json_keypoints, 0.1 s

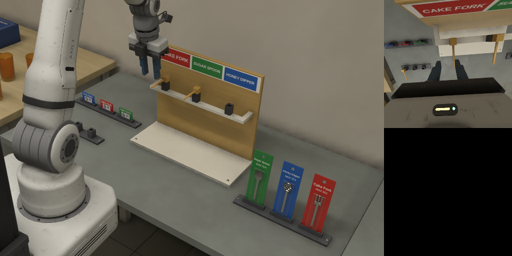R 549 50 261, 13 -1 -99, -8 -100 0, 34. Camera -557 -663 933, 74 38 -55, 48 -87 5
{"arm": {"points": [533.3, 52.0, 379.5, 551.6, 77.2, 260.5, 547.3, 23.5, 260.6]}}

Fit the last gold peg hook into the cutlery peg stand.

{"arm": {"points": [520.7, 103.3, 357.3, 538.4, 129.1, 238.4, 534.2, 75.4, 238.3]}}
